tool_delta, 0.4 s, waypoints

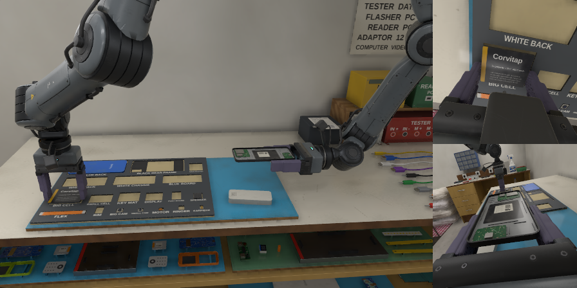R 152 400 813, -100 0 -10, -10 0 100, 77. L -371 466 733, 0 100 1, 100 0 9, 75. Base. Camera 499, 1 40 91, 100 -1 0

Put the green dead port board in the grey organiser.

R500500500500499499486 L502501502500499499494 B500500500
